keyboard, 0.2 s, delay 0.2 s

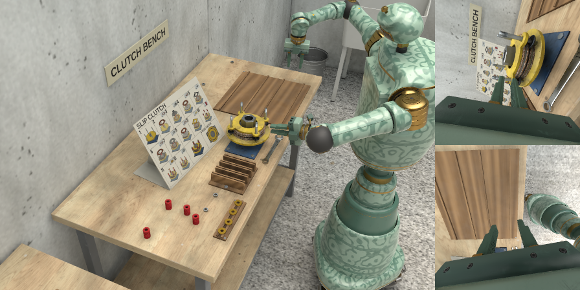R 354 1057 1888, -1 100 -1, 97 1 -22, 43. L 226 1143 1507, -90 17 41, 16 98 -7, 15. Base. Camera 1273, 0 63 78, 100 1 0

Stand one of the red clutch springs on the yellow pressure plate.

L> a3 r15 s20 k2 q4 l11
